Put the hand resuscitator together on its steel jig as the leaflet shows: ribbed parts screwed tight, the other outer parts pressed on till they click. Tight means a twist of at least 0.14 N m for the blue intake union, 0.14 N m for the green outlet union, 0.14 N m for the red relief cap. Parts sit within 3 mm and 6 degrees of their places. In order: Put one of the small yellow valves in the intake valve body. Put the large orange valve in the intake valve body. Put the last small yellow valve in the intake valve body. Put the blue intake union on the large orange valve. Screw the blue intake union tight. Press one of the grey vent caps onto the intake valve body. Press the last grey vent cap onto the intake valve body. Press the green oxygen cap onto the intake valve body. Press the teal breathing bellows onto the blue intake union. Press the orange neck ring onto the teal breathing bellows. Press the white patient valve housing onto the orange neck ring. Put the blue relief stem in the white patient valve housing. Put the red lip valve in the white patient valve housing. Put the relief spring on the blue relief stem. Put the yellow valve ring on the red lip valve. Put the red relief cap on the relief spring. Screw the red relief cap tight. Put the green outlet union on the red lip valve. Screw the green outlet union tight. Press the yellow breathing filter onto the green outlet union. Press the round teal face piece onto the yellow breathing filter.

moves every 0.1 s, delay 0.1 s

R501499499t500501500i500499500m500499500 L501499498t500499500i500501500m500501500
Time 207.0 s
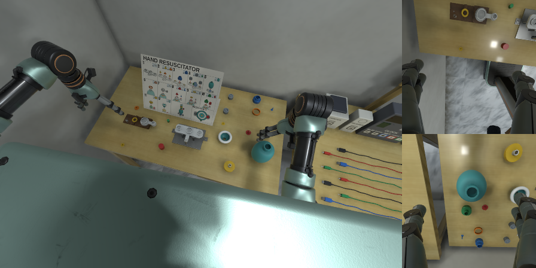C565 R575660316500600500402500520126t500425646i512574647m488574647e560627242 L405642340500600500598500480126t500575645i512426647m488426647e372583268

R502503493t500509500i500491500m500491500 L499505499t500491500i500509500m500509500
R505509483500499500500t500512500i500488500m500488500 L496514499501500499500t500488500i500512500m500512500
R507514471500498499500t500511500i500489500m500489500 L494525498t500489500i500511500m500511500
R508517461501497499500t500508499i500490499m500490499 L491534496501499499500t500492500i500511500m500511500
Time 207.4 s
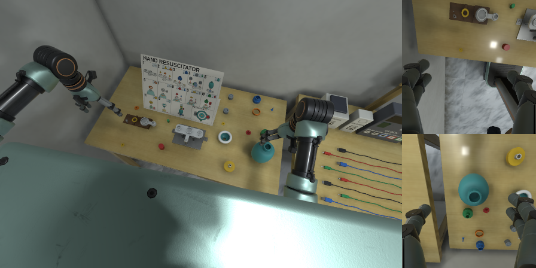C565 R576662312501600500402501519112t500435646i512563647m488563647e561627238 L404646340501600500598499480112t500565646i512436647m488436647e372584267

R507518453501496499500t500506500i500489500m500489500 L489540493t500493500i500511500m500511500
R505516450500495500500t500506500i500489500m500489500 L488542490t500494500i500511500m500511500
R503514449500495500500t500506500i500488500m500488500 L488543488t500494500i500511500m500511500
R500511450500494501500t500507500i500489500m500489500 L487544486t500494500i500511500m500511500
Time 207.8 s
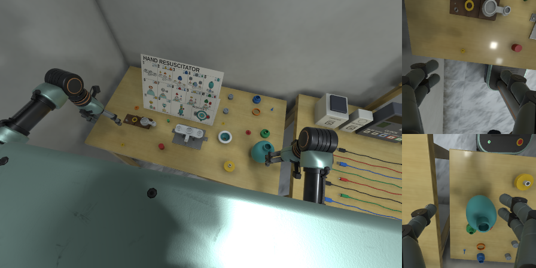C565 R579670293502600500401502513091t500443646i512551647m488551647e566627218 L399664338502600501598498481091t500557646i512449647m488449647e376592263

R498506456499494501500t500508500i500489500m500489500 L487544486501500501500t500493500i500511500m500511500
R496502465499495501500t500508500i500488500m500488500 L488544488501500502500t500492500i500511500m500511500
R497501478500496501500t500509500i500488500m500488500 L490545489t500491500i500512500m500512500
R499501490500498501500t500509500i500488500m500488500 L493545491t500491500i500512500m500512500
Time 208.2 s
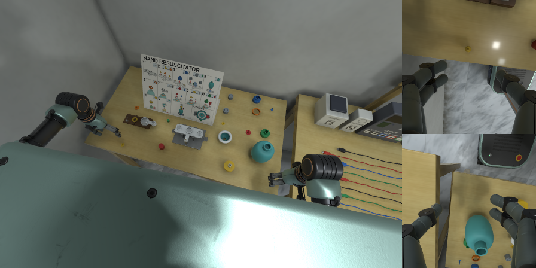C565 R577672276501600500400501505068t500452646i512537647m488537647e571622199 L393683333501600501598499481070t500548646i512462647m488462647e381601258

Rt500509500i500495500m500495500 L498540493500500501500t500491500i500512500m500512500
Rt500511500i500494500m500494500 L503534495499501501500t500490500i500513500m500513500
Rt500512500 L504524497t500489500i500513500m500513500
R500499499t500508500i500499500m500499500 L502513499t500488500i500506500m500506500
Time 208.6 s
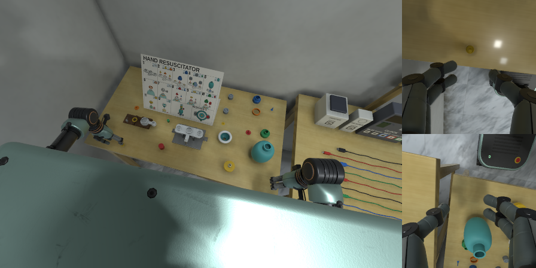C565 R577672275500600500400500504048t500464646i512528647m488528647e572620196 L393700330500600500598500480044t500537646i512476647m488476647e391610257

Rt500508498i500492498m500492498 L500505498t500487499i500506499m500506499
Rt500504500i500499500m500499500 L500501499t500487499
Rt500508498i500494499m500494499 Lt500496499i500504499m500504499
Rt500514496i500490497m500490497 Lt500489496i500511497m500511497
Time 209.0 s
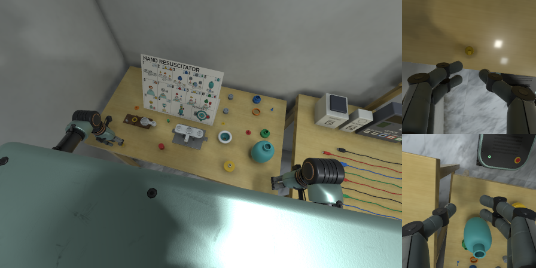C565 R577672275500600500400500504034t500473645i512524646m488524646e572621196 L393703330500600500598500480022t500522645i512483646m488483646e394612257

Rt500500501i500502500m500502500 Lt500498500i500501500m500501500
Rt500495502i500505501m500505501 Lt500490497i500506498m500506498
Lt500501502i500495502m500495502
R501500498 L500498498t500498500i500501500m500501500
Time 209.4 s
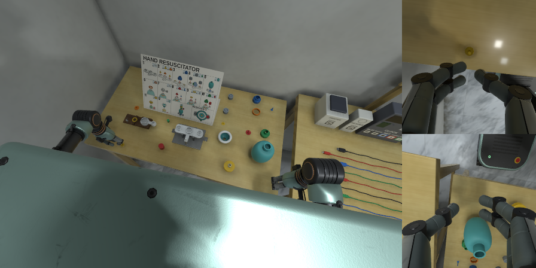C565 R577672275500600500400500504031t500475645i512524646m488524646e572621196 L393703330500600500598500480009t500515643i512489645m488489645e394612257

Lt500503502i500495501m500495501
L501498499i500497501m500497501
R501499499
hold
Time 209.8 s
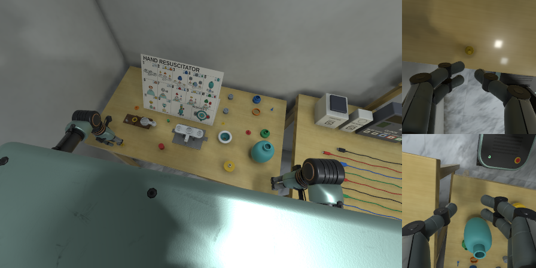C565 R577672275500600500400500504035t500473646i512525646m488525646e572620195 L393702330500600500598500480015t500517645i512485646m488485646e393612257

L500501500
L501509503
L501517506
L502522507
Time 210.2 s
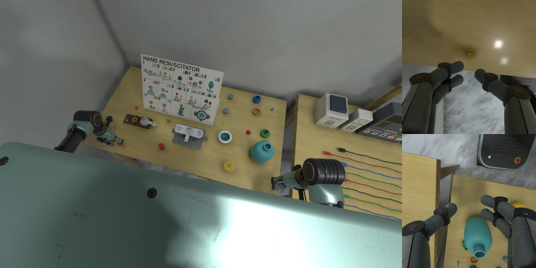C565 R577672275500600500400500504035t500473646i512525646m488525646e573620196 L393705331500600500598500480016t500517645i512484647m488484647e395613258

L502521505
L502518502
L501514500501500500500
L500510499
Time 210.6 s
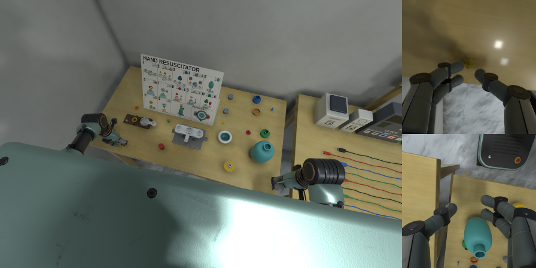C565 R577672274500600500400500504035t500473646i512525646m488525646e573620195 L393714333500600500598500480016t500517645i512484647m488484647e402616263

L500506499
hold
L500500499
hold
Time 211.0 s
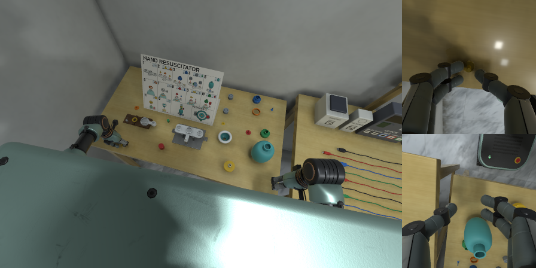C565 R577672274500600500400500504035t500473646i512525646m488525646e573620195 L393716333500600500598500480016t500517645i512484647m488484647e403617265

hold
Lt500495500i500505500m500505500
hold
Li500506500m500506500
Lt500495500i500506500m500506500
Lt500496500i500506500m500506500
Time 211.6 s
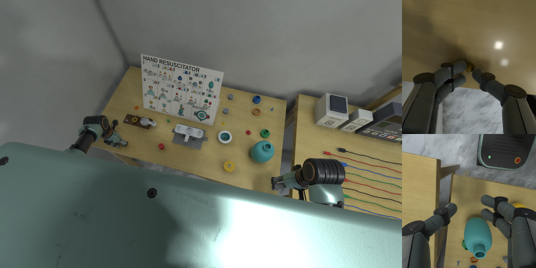C565 R577672275500600500400500504035t500473646i512525646m488525646e573620195 L393716333500600500598500480007t500513645i512489647m488489647e403617265

Lt500496500i500506499m500506499
L500497499t500499499i500502499m500501499
L501491499t500496498i500504498m500502499
L504484498t500493497i500506497m500504498
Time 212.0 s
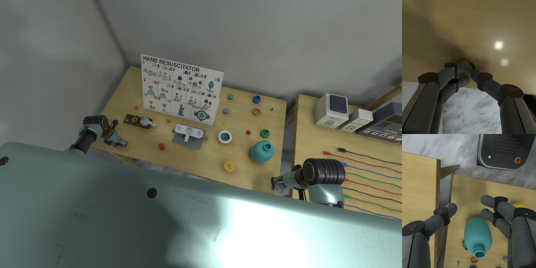C565 R577672275500600500400500504035t500473646i512525646m488525646e573620195 L393716333500600500598500480000t500510646i512492647m488495646e403617265

L514481494499500500500t500492497i500507497m500505498
L525481490499501499500i500508497
L535484486498501499500i500509496
L541486482m500503499
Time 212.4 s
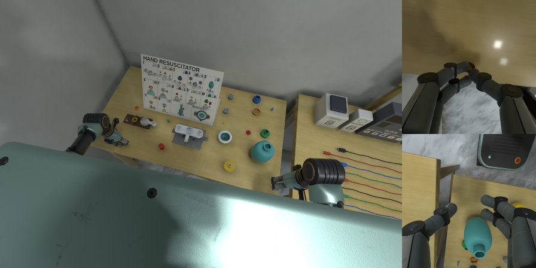C565 R577672274500600500400500504035t500473646i512525646m488525646e573620195 L399709331501600500598499480000t500508645i512492647m488498645e401617259

L544486480
L542484479499499500500
L540481479499498500500
L538479478500497500500
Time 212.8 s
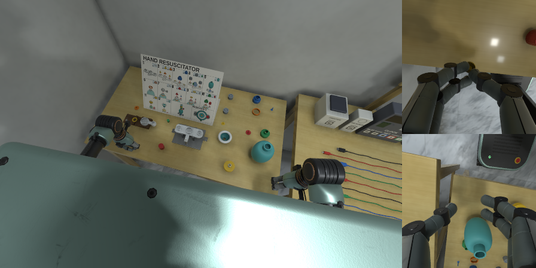C565 R577672275500600500400500504035t500473646i512525646m488525646e572620195 L416703323501600498598499480000t500508645i512492647m488498645e405619250

L535477479501496500500
L530477481501496500500
L522479485501496500500
L516483488501496500500
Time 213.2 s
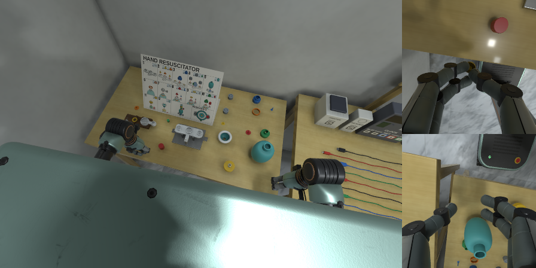C565 R577672275500600500400500504035t500473646i512525646m488525646e572620196 L431694315500600499599500485000t500508645i512492647m488498645e411621240

L508491493
L502497498
hold
hold
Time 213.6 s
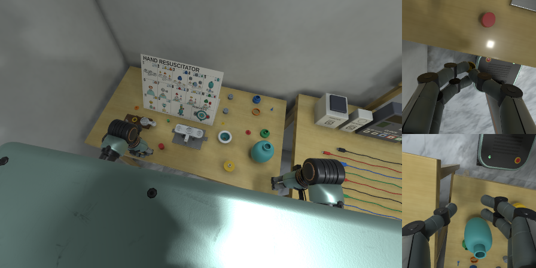C565 R577672275500600500400500504035t500473646i512525646m488525646e572620196 L435690312500600500599500488000t500508645i512492647m488498645e413622236

hold
hold
L500500499
hold
L501500499
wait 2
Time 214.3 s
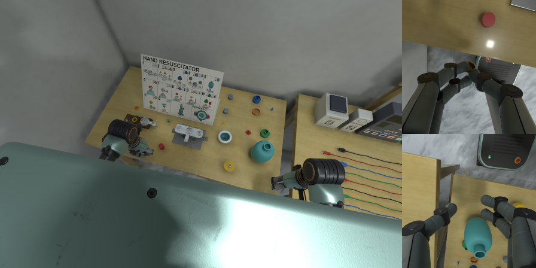C565 R577672275500600500400500504035t500473646i512525646m488525646e572620196 L435690312500600500599500488000t500508645i512492647m488498645e414622236

hold
B500502496
B501506487
L499500500 B501511473
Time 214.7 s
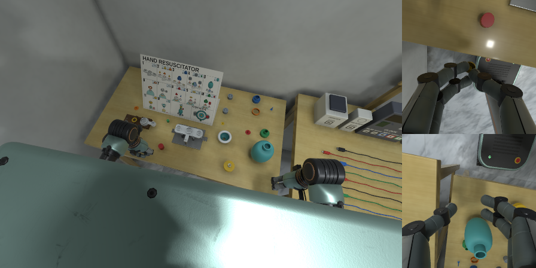C565 R577672275500600500400500504035t500473646i512525646m488525646e572620196 L435690312500600500599500488000t500508645i512492647m488498645e413622235

B502516460
B503522448
B504527437
B505529429
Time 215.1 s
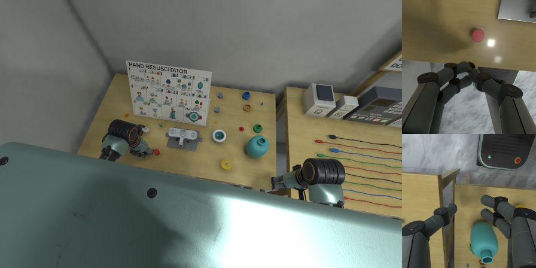C565 R577672275500600500400500504035t500473646i512525646m488525646e574620197 L435690312500600500599500488000t500508645i512492647m488498645e414622234

B506531424
B506532423
B505532422
B505530426
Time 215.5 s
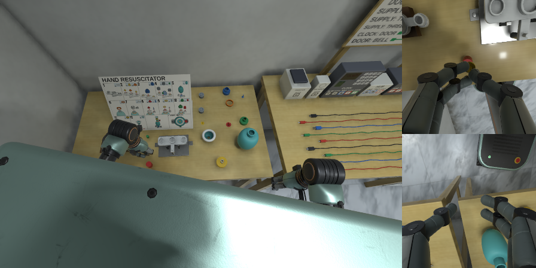C565 R577672275500600500400500504035t500473646i512525646m488525646e575620197 L435690312500600500599500488000t500508645i512492647m488498645e415622233

B504528433
B504525441
B503521449
B502515462
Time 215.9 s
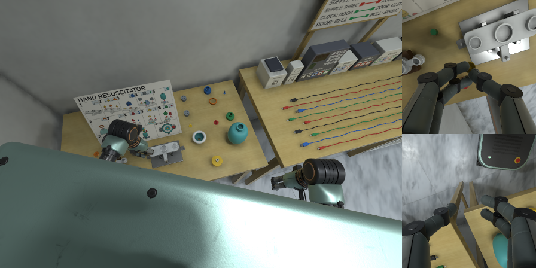C565 R577672275500600500400500504035t500473646i512525646m488525646e575620197 L435690312500600500599500488000t500508645i512492647m488498645e415622234

B501510475
B501504489
hold
hold
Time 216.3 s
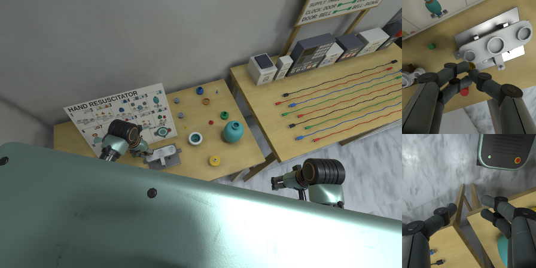C565 R578672274500600500400500504035t500473646i512525646m488525646e573620195 L435690312500600500599500488000t500508645i512492647m488498645e414622236

hold
hold
hold
L498504498500499500500
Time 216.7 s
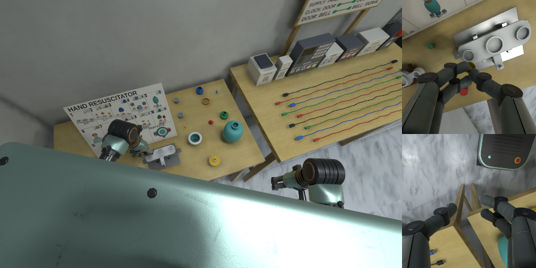C565 R577672275500600500400500504035t500473646i512525646m488525646e572620196 L435690312500600500599500488000t500508645i512492647m488498645e413622236

L497507496
L497508497500499500500
L499506499
L500504500
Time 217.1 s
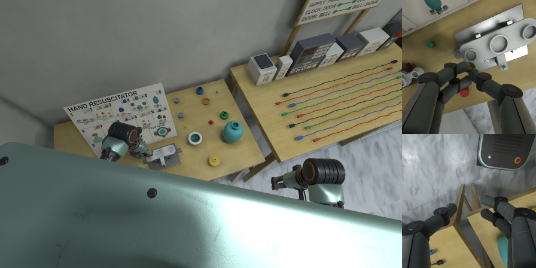C565 R577672275500600500400500504035t500473646i512525646m488525646e572620196 L434693311500600500599500490000t500508645i512492647m488498645e413621235

Li500510496
hold
L500499499
L500500499
L501505501
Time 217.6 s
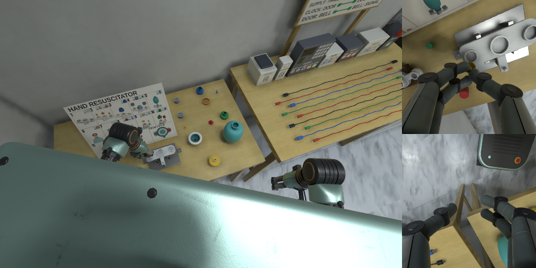C565 R577672275500600500400500504035t500473646i512525646m488525646e572620196 L434694311500600500599500490000t500508645i512493647m488498645e414622235

L502510504
L502512505
L502512504
L501510502
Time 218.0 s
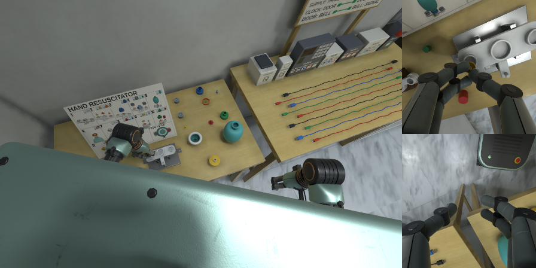C565 R577672275500600500400500504035t500473646i512525646m488525646e572620196 L435698313500600500599500490000t500508645i512493647m488498645e416623237

L500507500
L500505499
L500504499
L500503500
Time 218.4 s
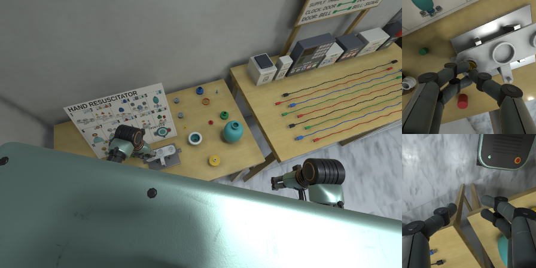C565 R577672275500600500400500504035t500473646i512525646m488525646e572620196 L435701313500600500599500490000t500508645i512493647m488498645e418624238

hold
hold
hold
Lt500497499i500505498m500501500
L500498499t500501500i500501500m500501500
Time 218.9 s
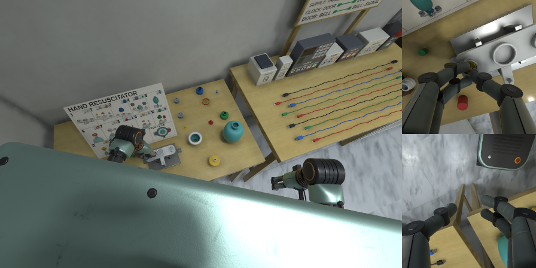C565 R577672275500600500400500504035t500473646i512525646m488525646e572620196 L435702313500600500599500490000t500508645i512493647m488498645e418624238

Lt500501500i500498500m500498500
Lt500502500i500497500m500497500
L500498500t500503500i500496500m500495500
L500496500t500509500i500492500m500489501
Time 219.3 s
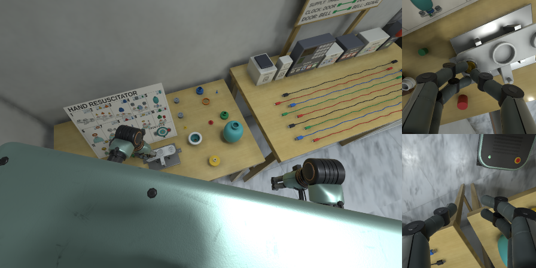C565 R577672275500600500400500504035t500473646i512525646m488525646e572620196 L435701313500600500599500490000t500510645i512490647m488497645e418624238

L500489500t500507500i500493499m500489501
L498482499500501499500m500491501
L492474500498503498500m500494501
L484471499497504497500
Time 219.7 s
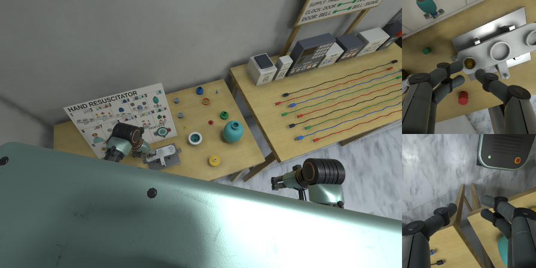C565 R577672275500600500400500504035t500473646i512525646m488525646e572620196 L434696313501600500599499489016t500518645i512483646m488486646e416623237

L471486494495503496500
L461506488494501496500
L454517486495497496500
L452519485496494497500
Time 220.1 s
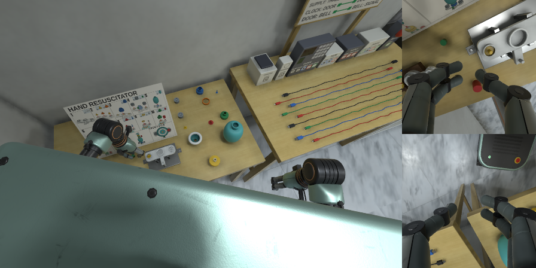C565 R577672275500600500400500504035t500473646i512525646m488525646e573620195 L422693310506600493599493486018t500518645i512483646m488483647e399615240

L449517487497492499500
L448514489499491500500
L448510492500491501500
L448507494501490502500
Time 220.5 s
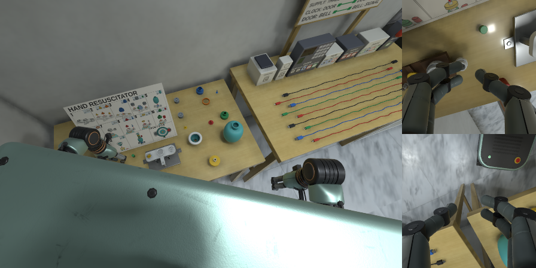C565 R577672275500600500400500504035t500473646i512525646m488525646e573620196 L400700305509599490600491498018t500518645i512483646m488483647e385605242

L446504496502489503500
L447501497503489504500
L447498500504490504500
L449496502504491505500
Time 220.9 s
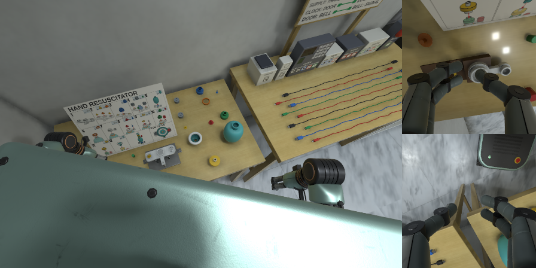C565 R577672275500600500400500504035t500473646i512525646m488525646e573620196 L378702304506600494599495513018t500518645i512483646m488483647e377595244

L455496503504492505500
L465498502504493504500
L481501501
L495504500
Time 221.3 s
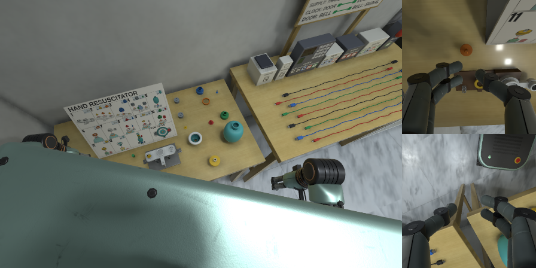C565 R577672275500600500400500504035t500473646i512525646m488525646e573620195 L360701305501600500597499524018t500518645i512483646m488483647e373590247

L501503499
L501501499
hold
hold
L500507502
